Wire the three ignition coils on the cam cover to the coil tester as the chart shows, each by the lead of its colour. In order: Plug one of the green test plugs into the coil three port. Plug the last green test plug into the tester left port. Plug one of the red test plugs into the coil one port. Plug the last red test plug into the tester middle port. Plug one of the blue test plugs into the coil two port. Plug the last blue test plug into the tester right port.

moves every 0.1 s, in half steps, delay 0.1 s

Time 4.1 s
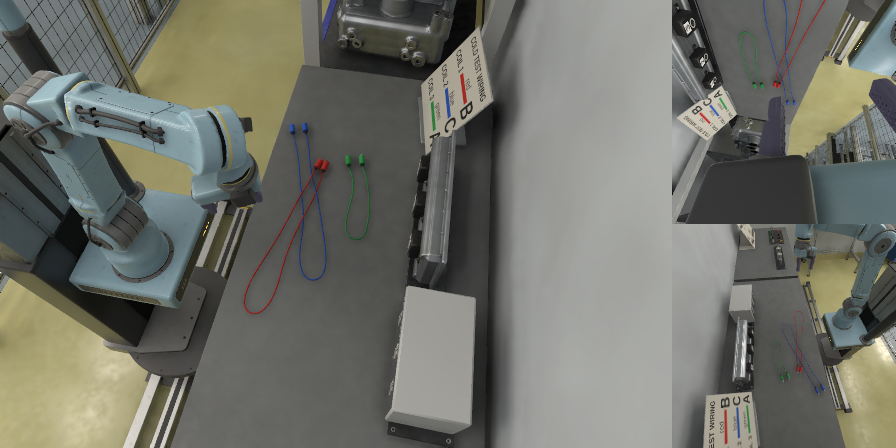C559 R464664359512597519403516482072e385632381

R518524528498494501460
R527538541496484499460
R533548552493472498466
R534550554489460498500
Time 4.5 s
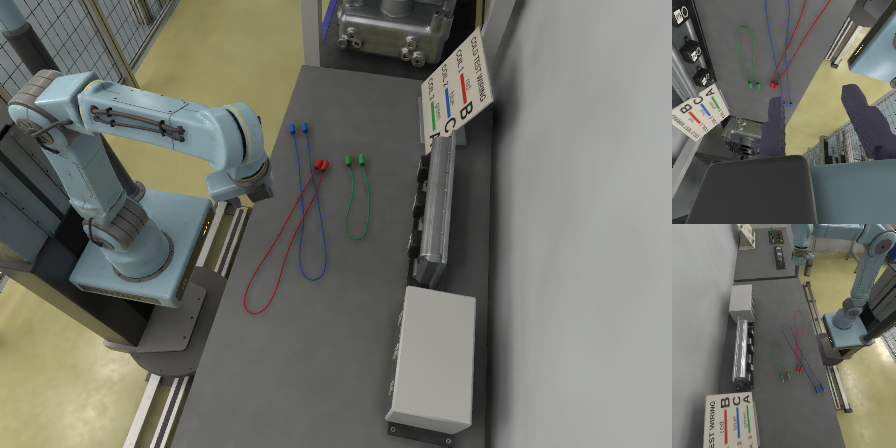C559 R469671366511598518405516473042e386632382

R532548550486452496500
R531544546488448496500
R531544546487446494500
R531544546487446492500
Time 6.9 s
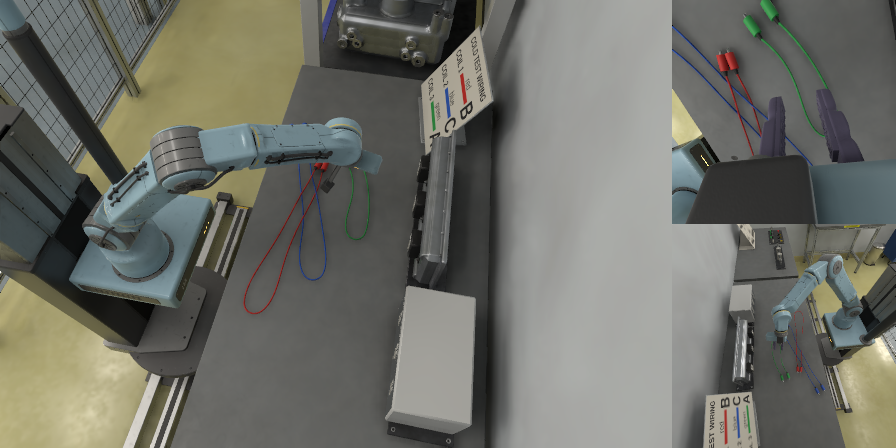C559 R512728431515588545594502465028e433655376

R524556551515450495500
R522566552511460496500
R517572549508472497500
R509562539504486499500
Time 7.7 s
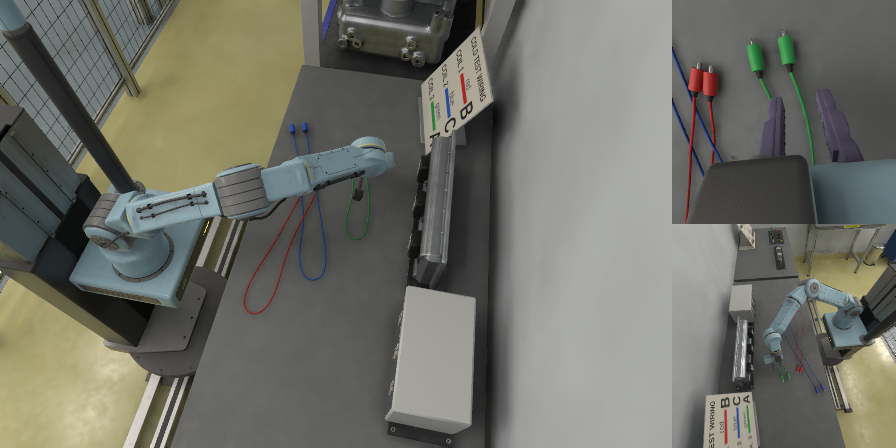C559 R518750447499583556600500502028e454681376

R500500500
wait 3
R499500498
hold
hold
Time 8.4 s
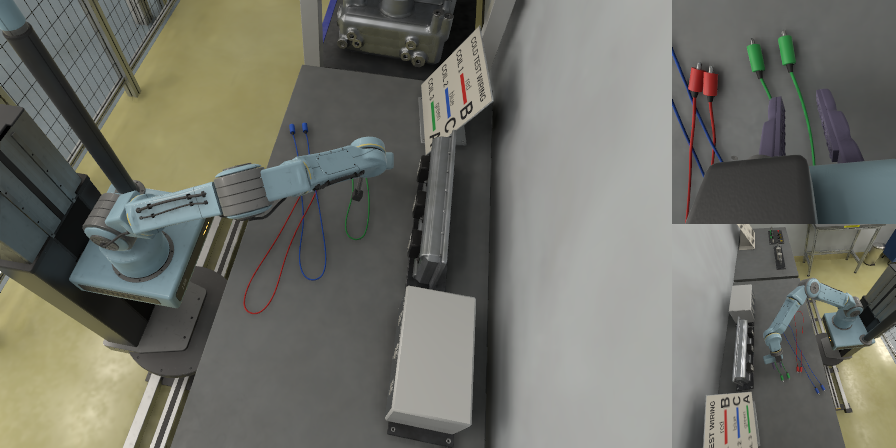C559 R518750447499583556600500502028e454681376

hold
R498512518
R497524535
R496534548
R494536551
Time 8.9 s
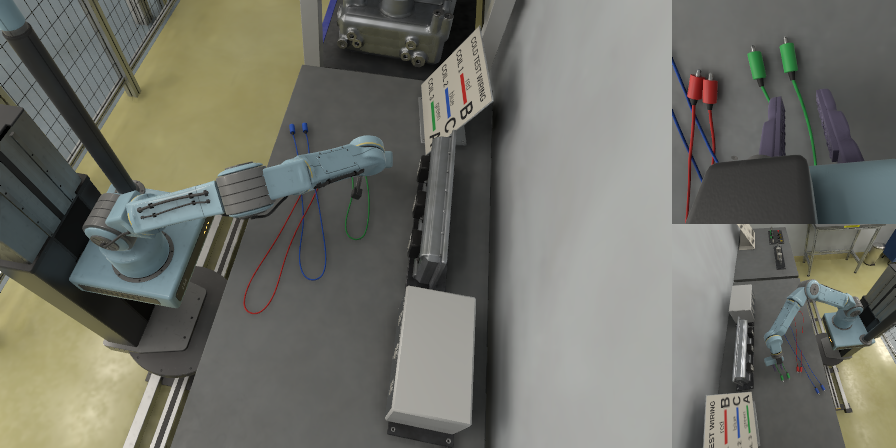C559 R518753451499583556600500502028e455682378

R496538544500498500500
R500538530
R501530516
R500522511
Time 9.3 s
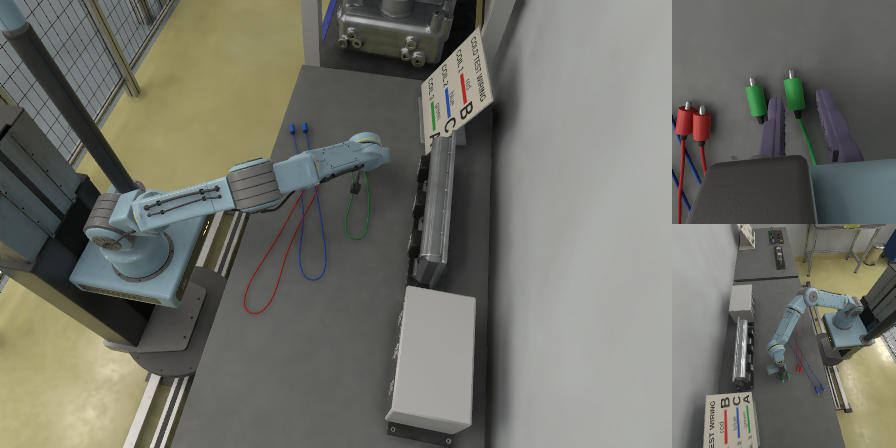C559 R517761460498583556600500503028e459688385

R499512504
hold
R500500500
R502500499500500500472
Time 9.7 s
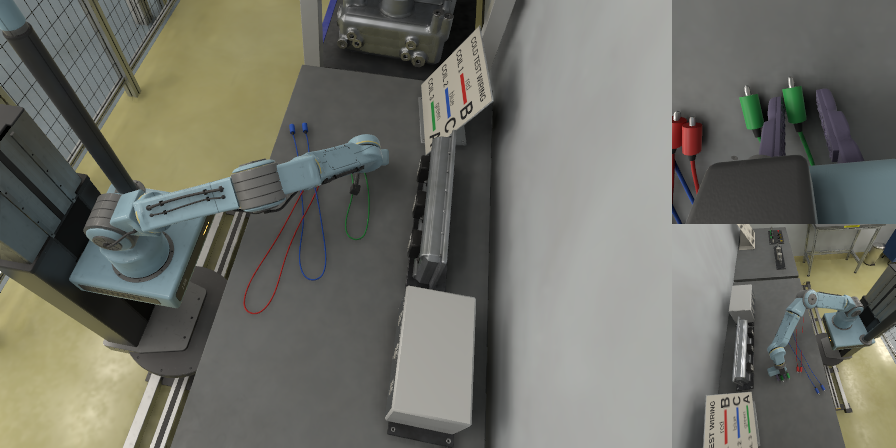C559 R517764462498583556600500503028e460690386

hold
hold
hold
hold
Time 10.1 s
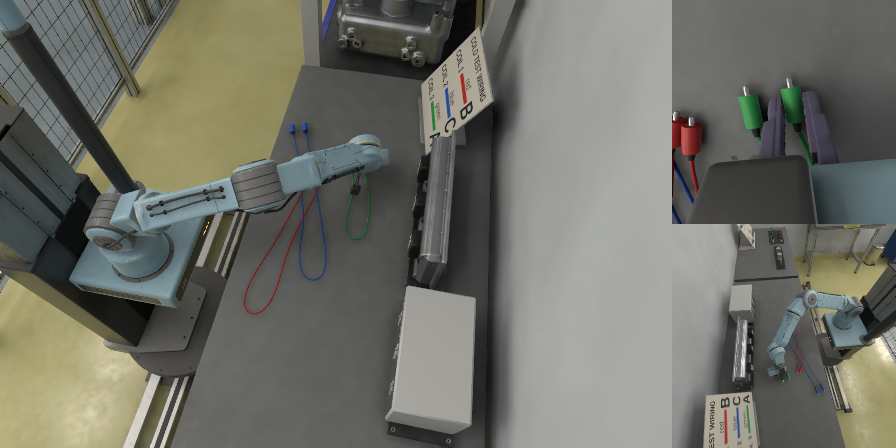C559 R517764462498583556600500503016e460690386

hold
hold
hold
R499482498
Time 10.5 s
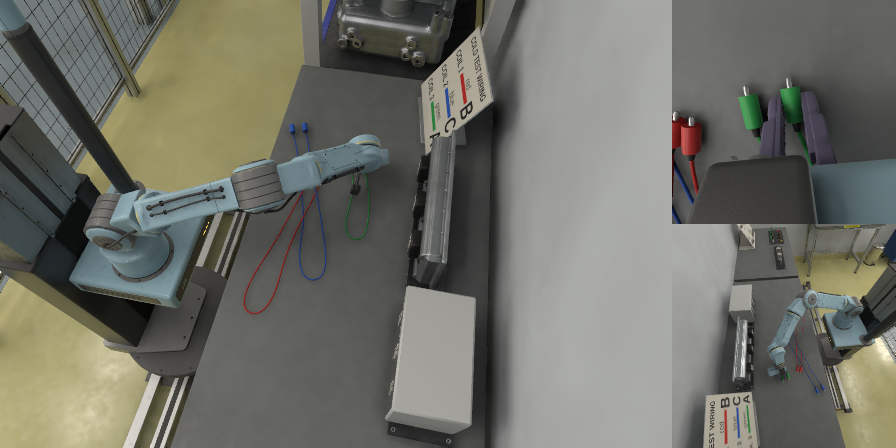C559 R517764462498583556600500503015e460690386

R501460496500502500500
R502436489500506500500
R505422479500512500500
R507420470500528500500
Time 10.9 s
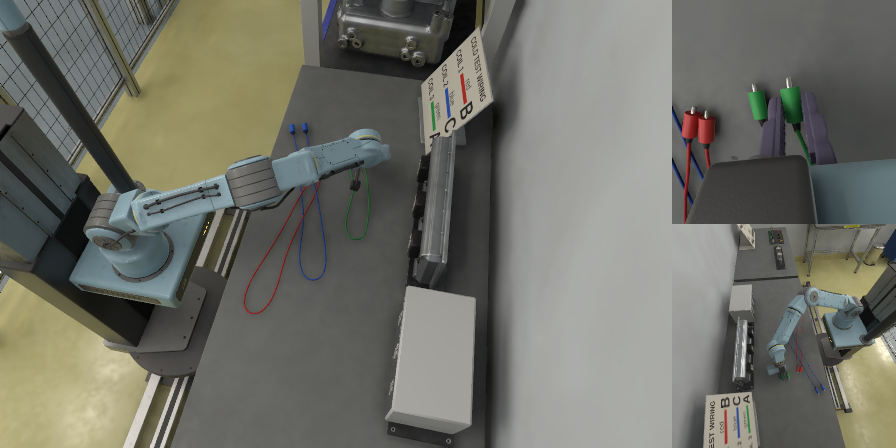C559 R518756461499583556600500501015e457685385

R508426463500544500500
R510442450500552500500
R510458437500554500500
R507472430500554500500
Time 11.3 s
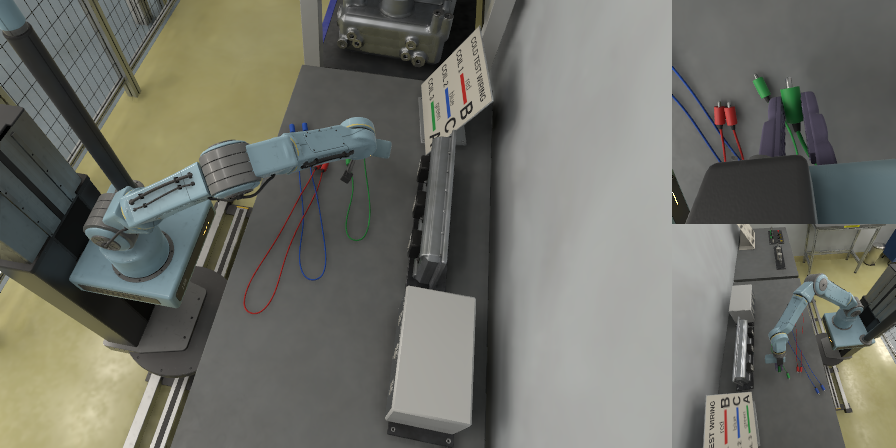C559 R519740452516582554596500471015e447670382

R507480423500554500500
R507490421500554500500
R507496421498554501500
R507498421498554501500
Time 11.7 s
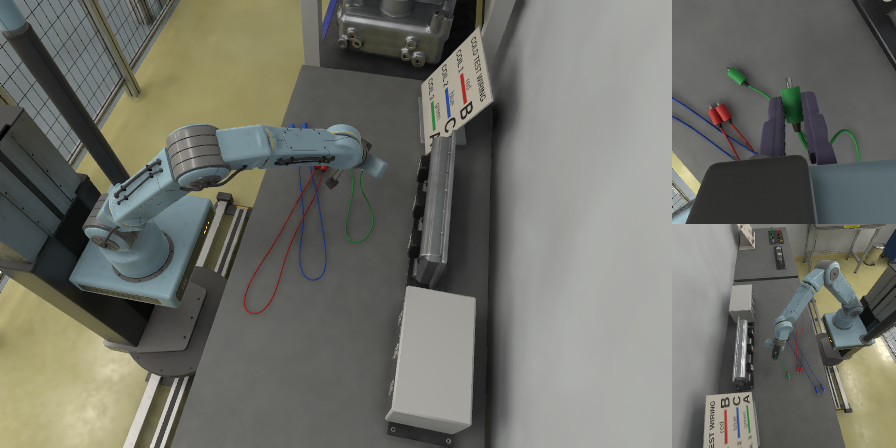C559 R521736435537582544576500435015e436658380

R505498422500554500500
R506500420500554500500
R504498420498552501500
R504498420498554501500
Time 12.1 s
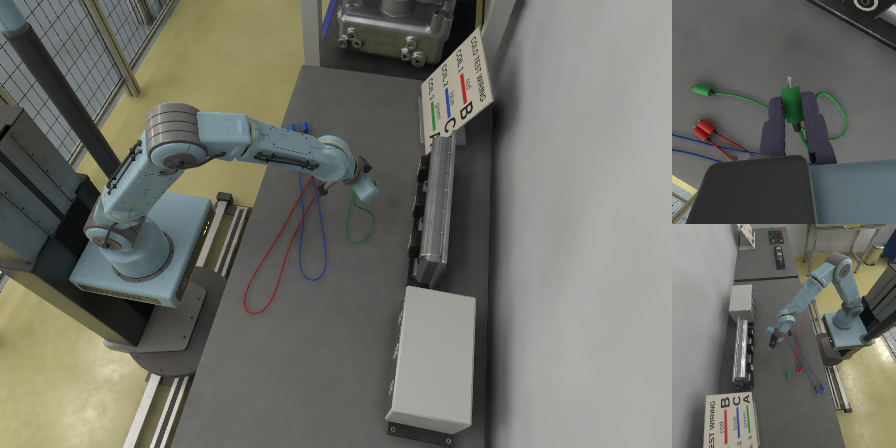C559 R522735418551582525543501410015e429651386

R504500420498554501500
R510502420498554501500
R517504420500552500500
R529508426500542500500
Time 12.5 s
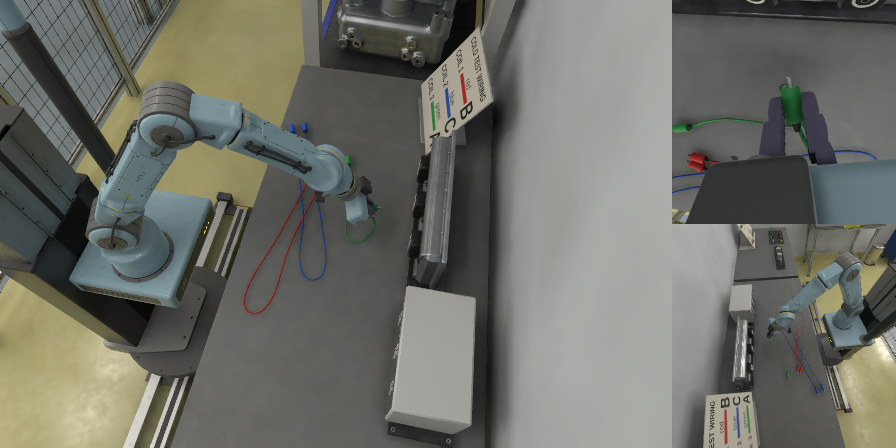C559 R522735400557582502503500400015e425648396

R542514432498530501500
R544516455498516501500
R536512477
R521506493
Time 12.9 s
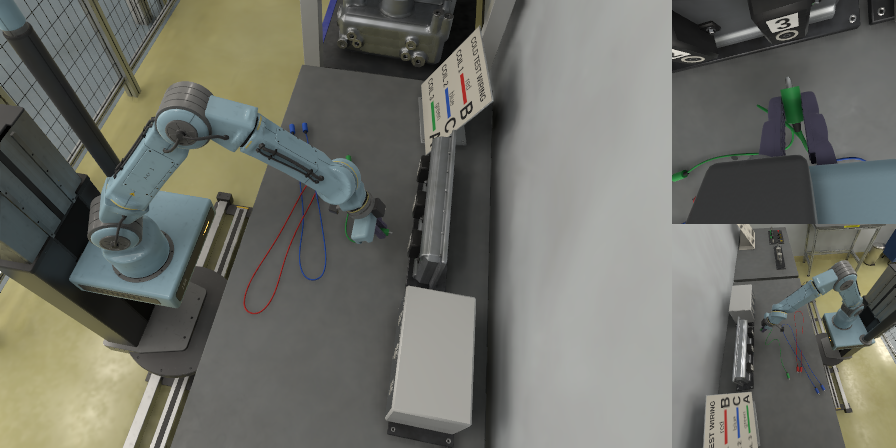C559 R530738385555583489480500402015e432654399

R508504499
hold
hold
R504516501
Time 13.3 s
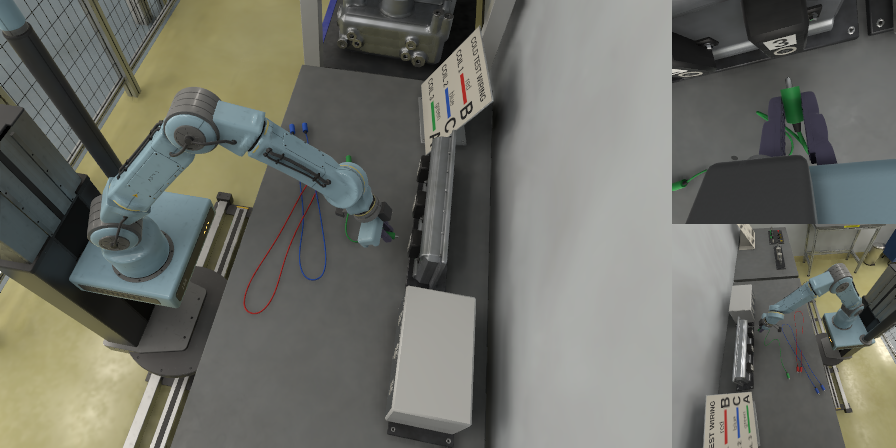C559 R533739384555582488479500402015e434655398

R508532499
R516542499
R522536497
R526524495
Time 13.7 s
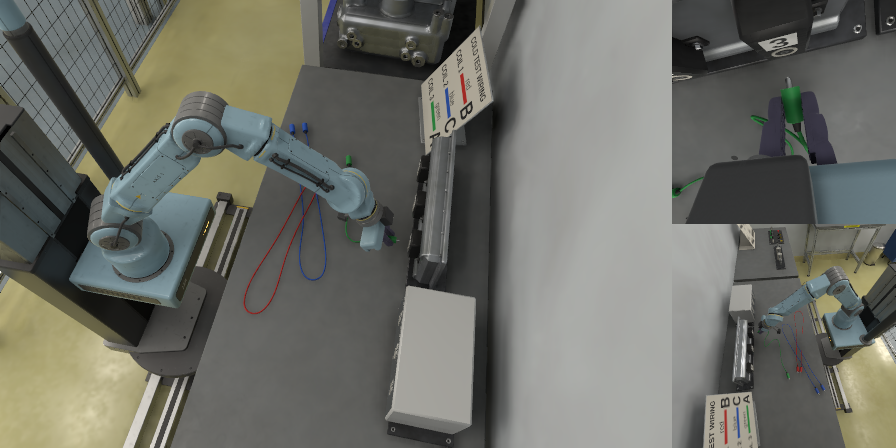C559 R535744384555582488480500402015e438659398

R526510495
R522502497
R518500496
R514500497
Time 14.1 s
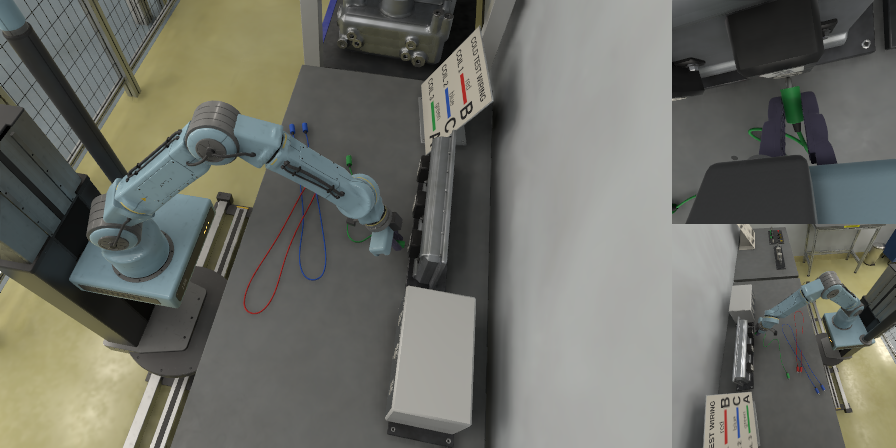C559 R540748383555582488479500402015e442663397

R518500496
R520500495499500498500
R520502497
R516500497
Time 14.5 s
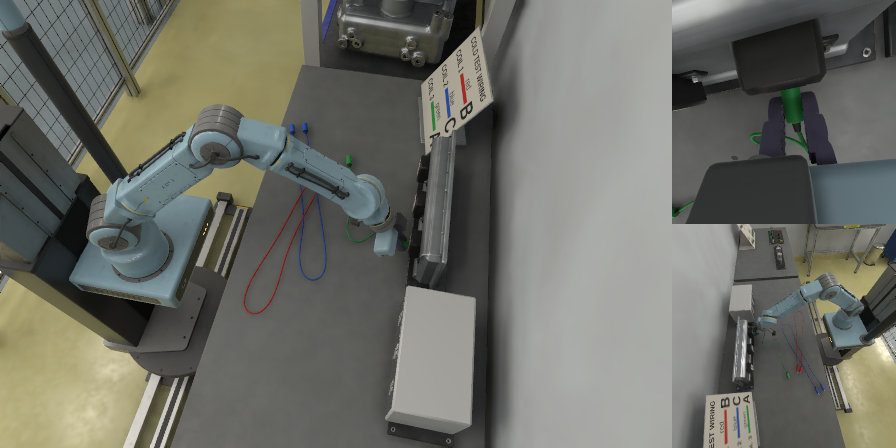C559 R542748383555583488479500402015e444665397

R514500497
R506502498
R500502500
R498500501
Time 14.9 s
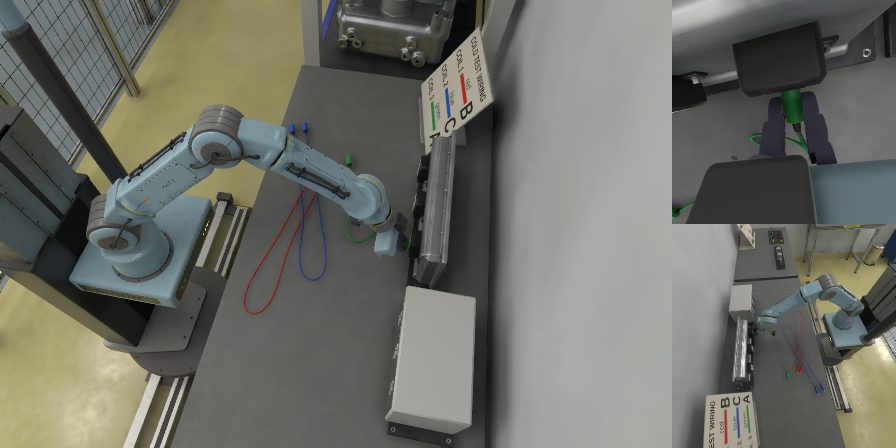C559 R542748383555583488479500402015e444665397

hold
hold
R498500501500500500514
R498500501500500500513
hold
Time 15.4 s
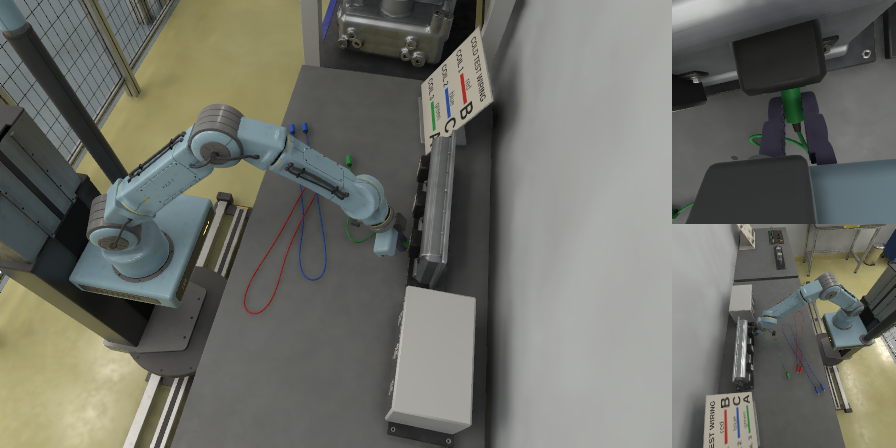C559 R542748383556582488479500402016e443665397

R499500498
R496492501
R487476505
R475456513500498500500
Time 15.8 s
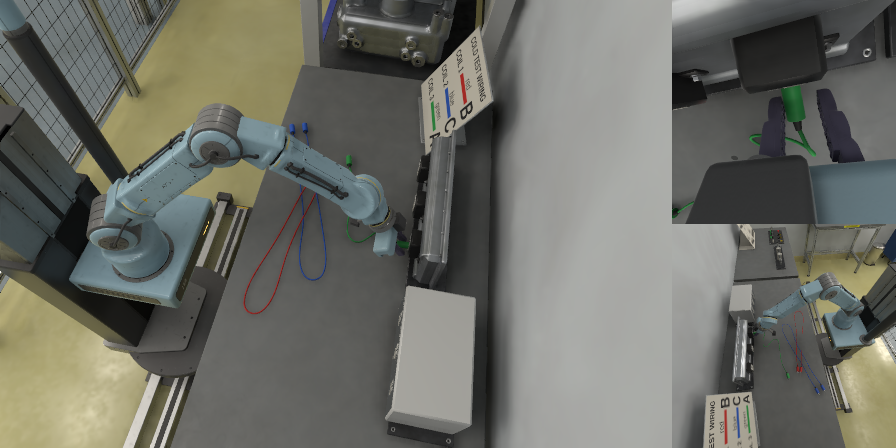C559 R542747383556582488479500402028e443664397

R462444519500496500500
R457448536500484500500
R456468557500466500500
R462488568501452502500
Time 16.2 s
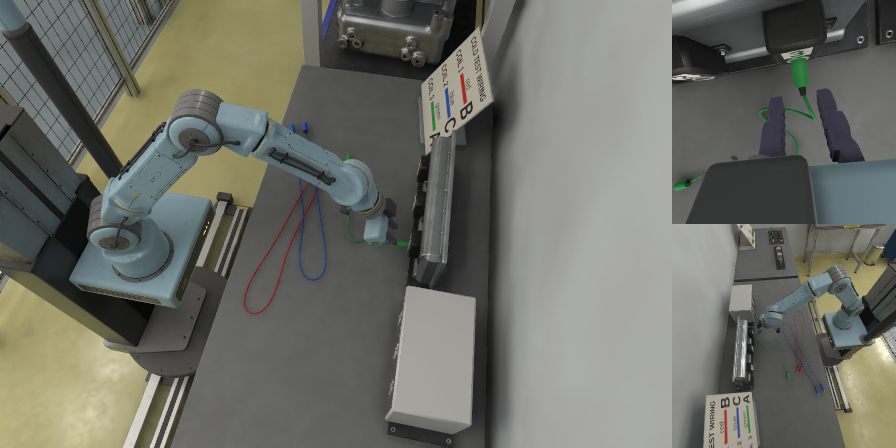C559 R535737388557582491485500401028e434655398

R469500568501448502500
R472504567500446500500
R474506566500446500500
R474508566500444500500
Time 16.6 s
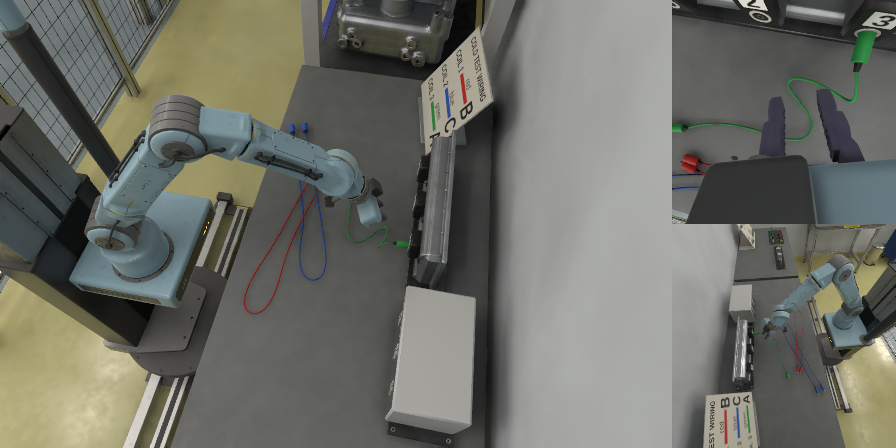C559 R527735403555582513523500403028e429651388

R472510567500444500500
R472510567500446500500
R472510567503446501500
R472510565503446501500
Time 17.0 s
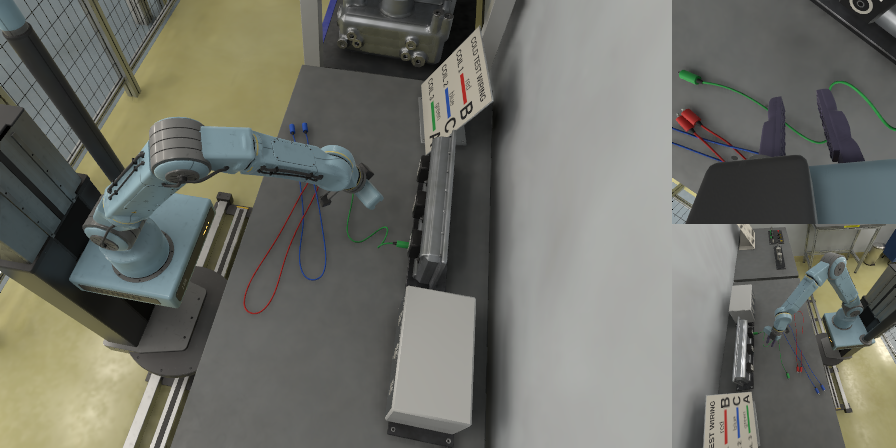C559 R521737418545583533560499420028e431654378

R473510562502446499500
R471512563500446500500
R471514563501446502500
R473518562501446502500
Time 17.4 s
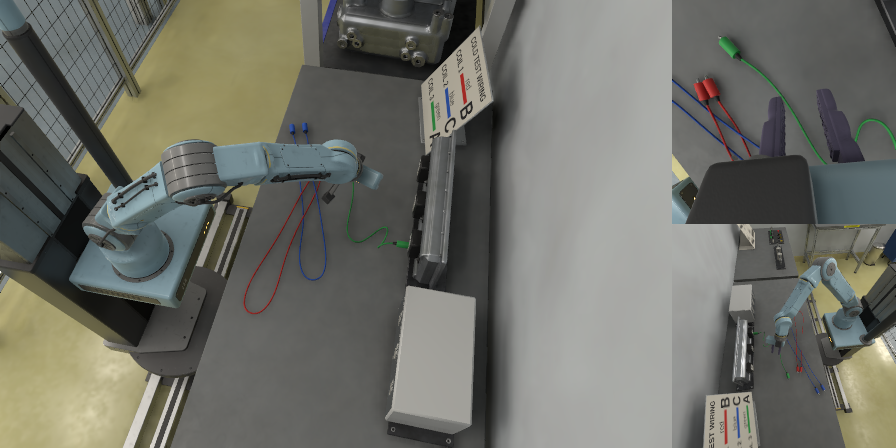C559 R515739432528583549587499451028e437660371

R474522560500448500500
R475532557500452500500
R476544559500460500500
R484550550500472500500
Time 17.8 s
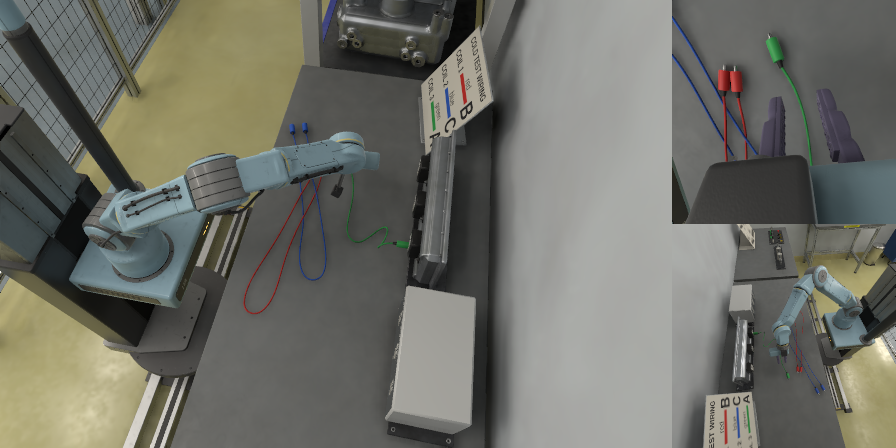C559 R509744446506583556599500489028e446670372

R491544535
R496532518
R498514507501500502500
R500502500
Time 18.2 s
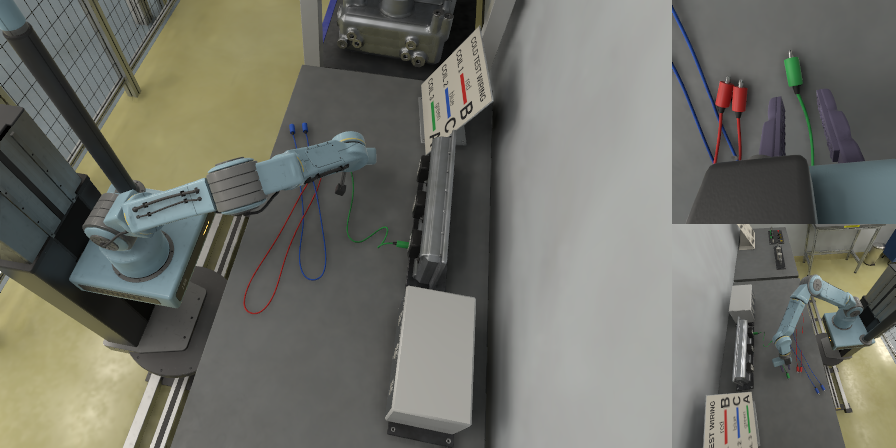C559 R507754454499583556600500502028e452677376

hold
R500500500
R501506508
R500518523
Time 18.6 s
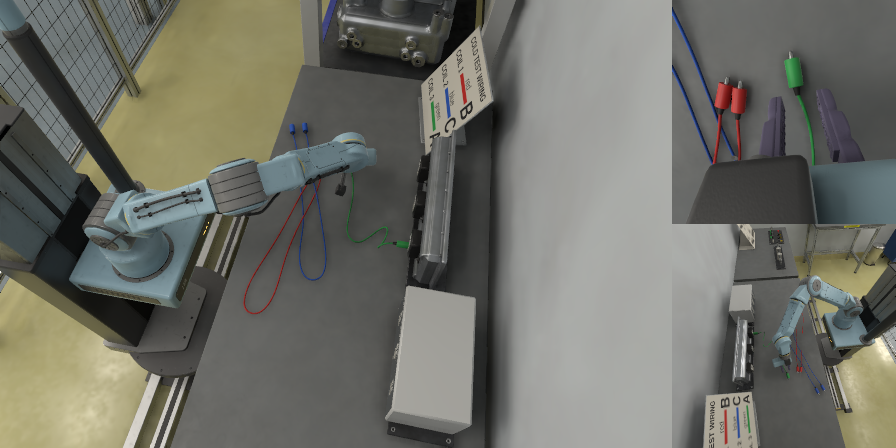C559 R507754454499583556600500502028e452678376

R500530532
R501536527
R502534518
R502526512499498498500
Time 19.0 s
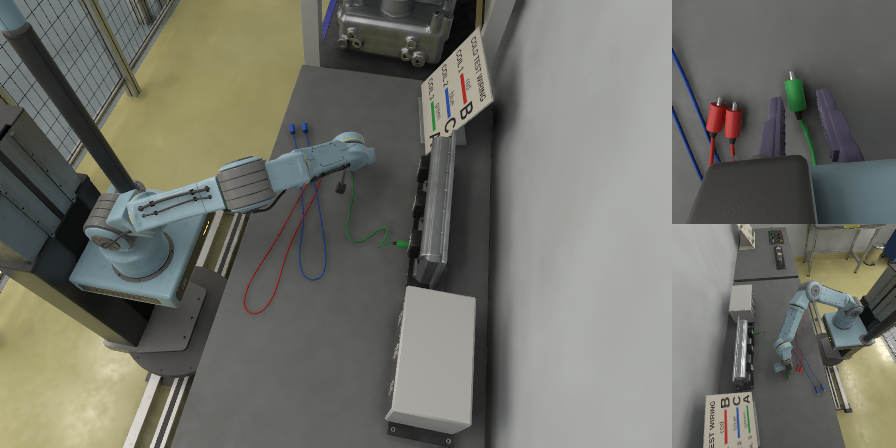C559 R507761460498583556600501502028e455681381

R501518508
hold
hold
R500500500500502500472
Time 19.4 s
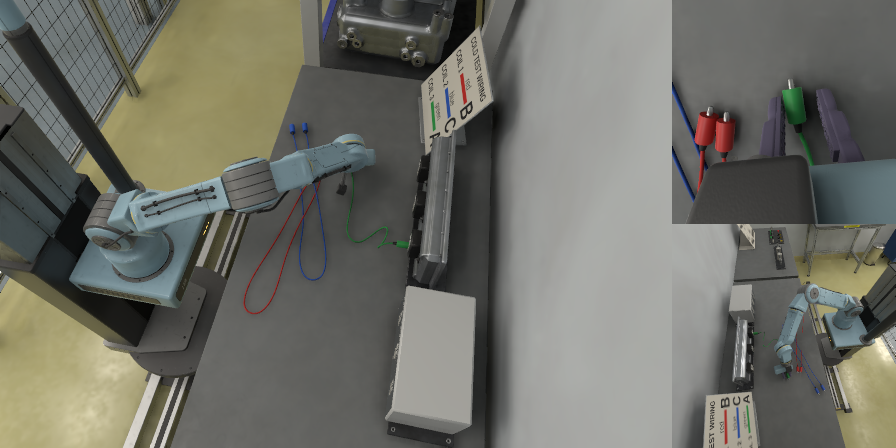C559 R508764462498583556600500503028e457684382

R500500500
hold
hold
hold
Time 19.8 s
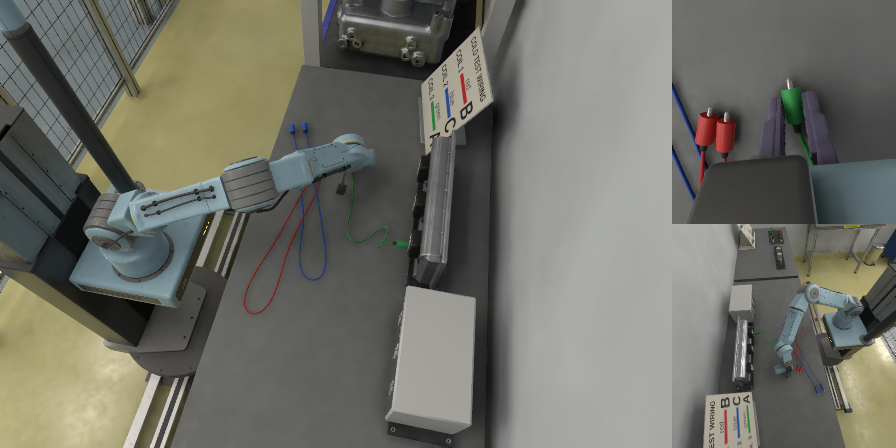C559 R508764462499583556600500502016e457684382

hold
hold
hold
R501482497
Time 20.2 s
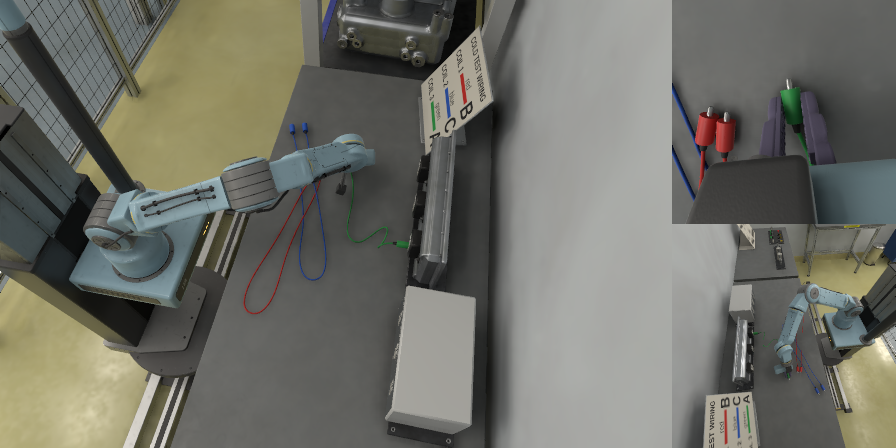C559 R508764462499583556600500502015e457684382

R500460494
R502434487502502499500
R503418478500506500500
R506410458500518500500
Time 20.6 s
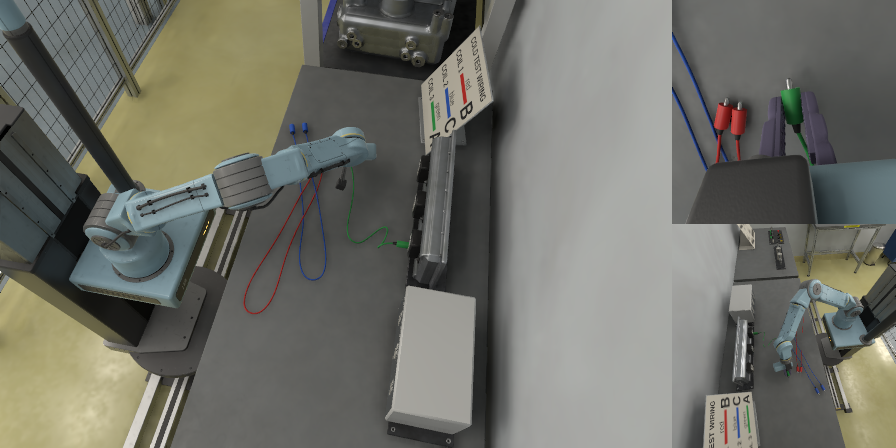C559 R508754459500583556600500501015e454679381

R508416438500530500500
R510438414501542502500
R511462397501550502500
R511482386500552500500
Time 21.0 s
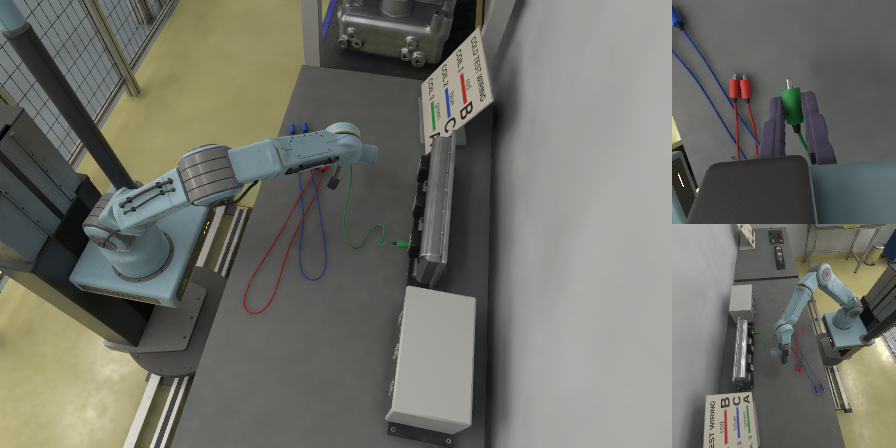C559 R510738444514583555597500475015e442665374

R510494382500552500500
R509498380500552500500
R510498382500552500500
R510498382498552501500
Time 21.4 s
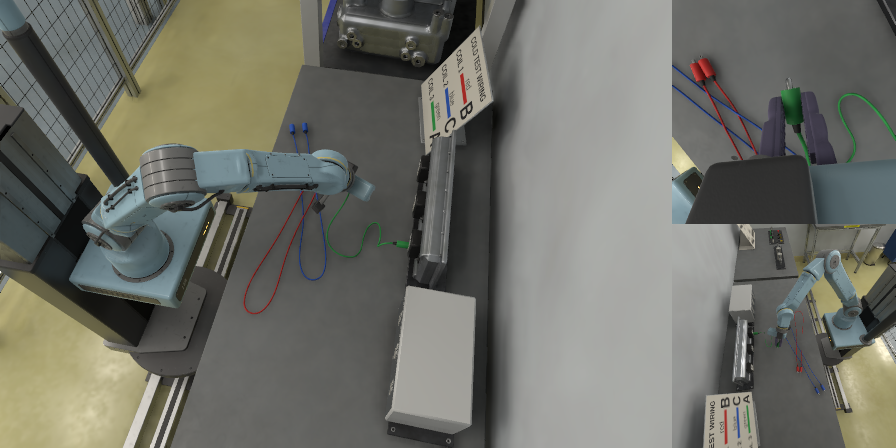C559 R511736417534582545579500439015e430655366

R509500380498552501500
R507500381500552500500
R507498379500554500500
R507498379498552501500
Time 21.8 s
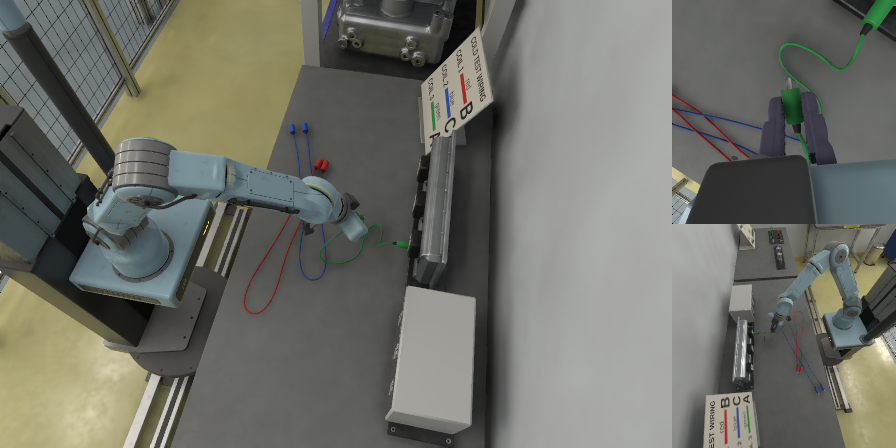C559 R513736391549582528548501412015e421649364

R507498379498552501500
R507500379498552501500
R507498381499552498500
R512500383499548498500
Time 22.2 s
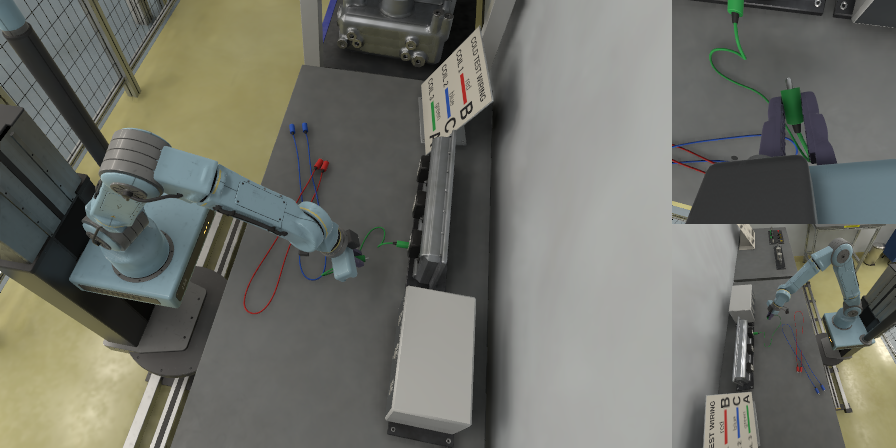C559 R513735364556583506510500401015e418647366

R519504383498544501500
R534510402499532503500
R544512425500518500500
R545516453
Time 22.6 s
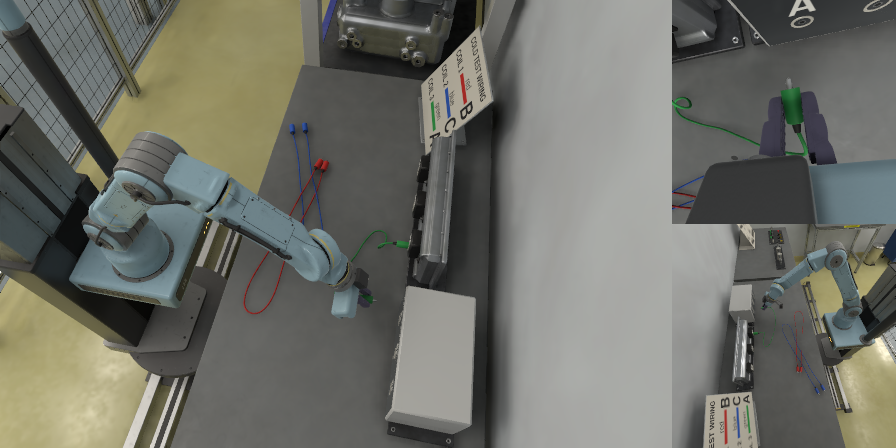C559 R519736340555583490481500402015e423650366

R538514476
R523508492
hold
hold
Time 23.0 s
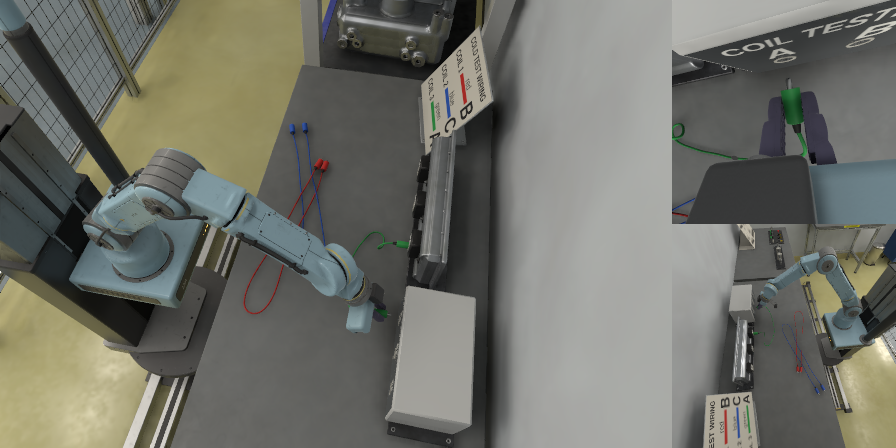C559 R525739335555583489480500402015e429656363

hold
hold
hold
R501516502
R504532501
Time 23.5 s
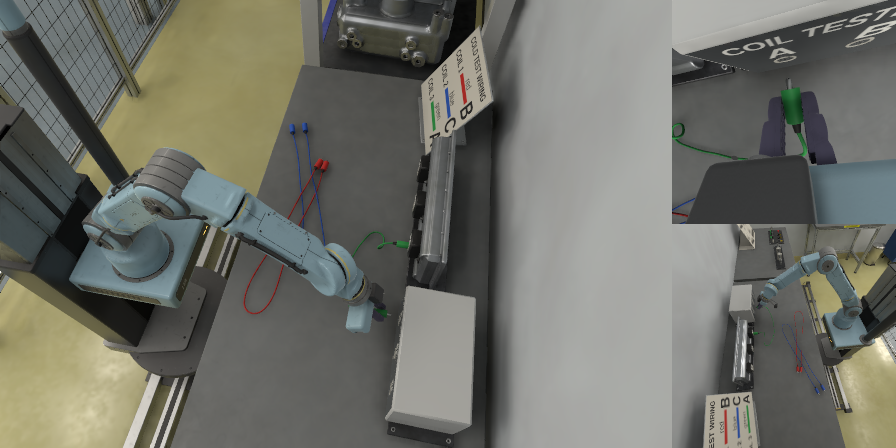C559 R525739335556582489480500402015e429656363

R513540500
R518536498
R521522499
R520508497
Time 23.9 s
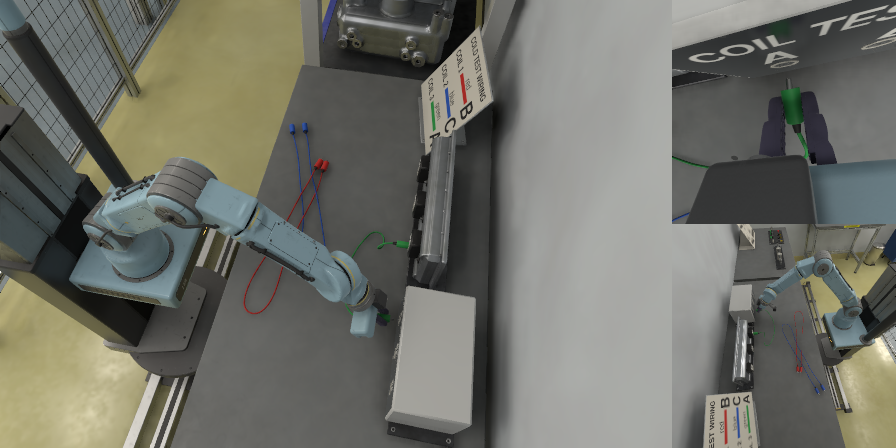C559 R528747335555583489480500402015e434660361

R518500496
R518500496
R516500497
R518500496
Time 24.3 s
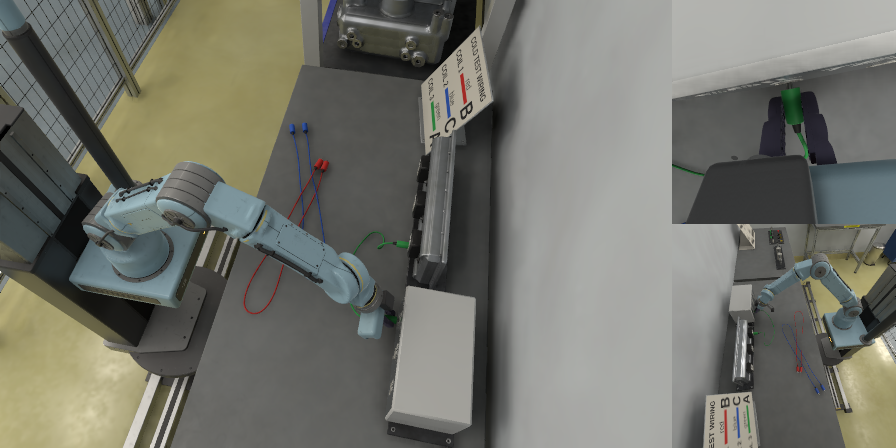C559 R532748335555583489480501402015e437663361

R520500495
R520500495499500496500
hold
hold
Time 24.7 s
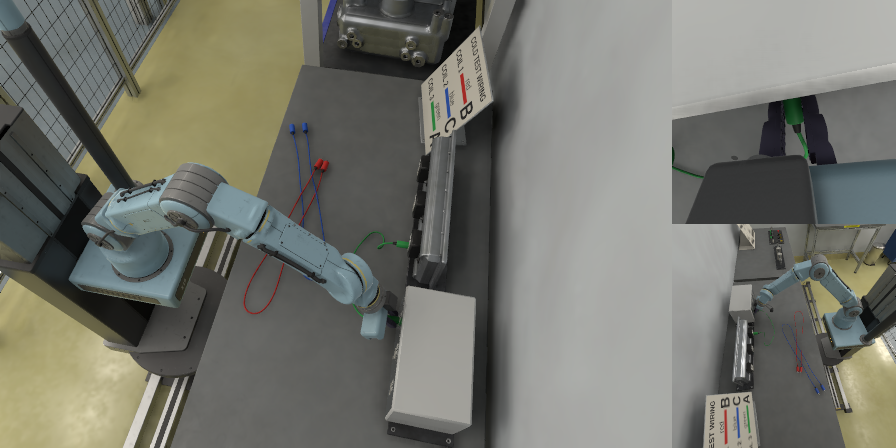C559 R533748334555583489480501402015e438664361

R508500497
R500500500
R497500499
hold
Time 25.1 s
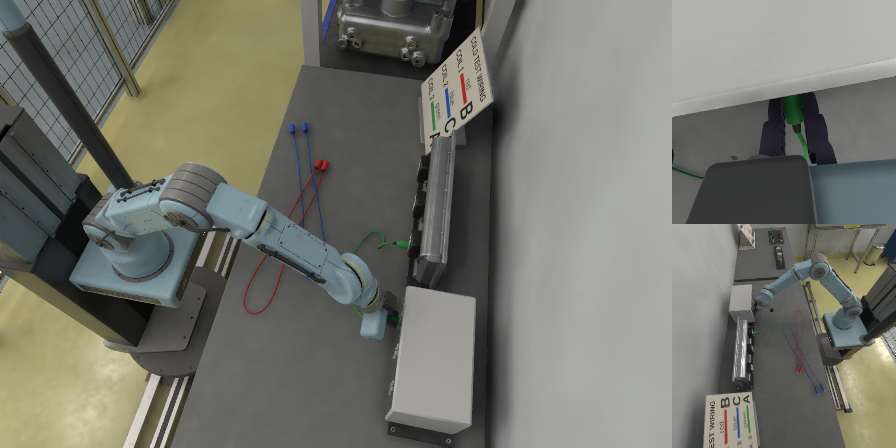C559 R533748334556582489480500402015e437664361

hold
R497500499500500500514
R498500501500500500513
hold
